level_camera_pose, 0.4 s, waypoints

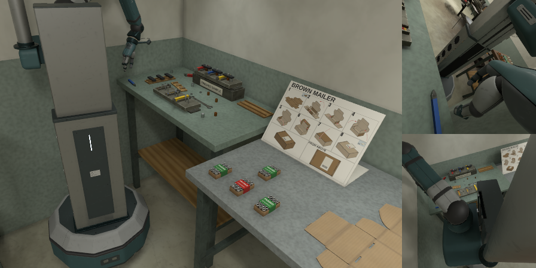R -397 577 1752, -13 99 0, -29 -4 -96, 36, tips 15 12 125, 15 82 126, 7 43 74. Base. Camera 1536, 2 50 87, 100 -4 0
R401644688487599500471496404036t500500500i500500500m500500500 B500500500

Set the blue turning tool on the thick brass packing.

R401644688487599500471497404036 B520500498
